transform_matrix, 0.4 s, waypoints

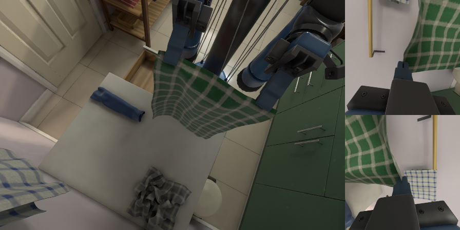R 573 -123 1252, 94 12 -31, 30 4 95, 2. L 575 78 1252, 94 -14 -30, -30 5 -95, 2. Base. Camera 764 -54 1521, -30 -6 -95, -43 90 8
right matrix: -0.124 0.305 0.944 0.573 0.992 0.037 0.118 -0.123 0.001 0.952 -0.307 1.252; gripper: 0.002
left matrix: -0.151 -0.300 0.942 0.575 -0.988 0.049 -0.143 0.078 -0.004 -0.953 -0.304 1.252; gripper: 0.002
base: 0.000 0.000 0.000

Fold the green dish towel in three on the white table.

right matrix: -0.124 0.305 0.944 0.574 0.992 0.037 0.118 -0.123 0.001 0.951 -0.308 1.252
left matrix: -0.151 -0.301 0.942 0.575 -0.988 0.049 -0.143 0.078 -0.003 -0.952 -0.305 1.252; gripper: 0.000
base: -0.032 0.000 0.000
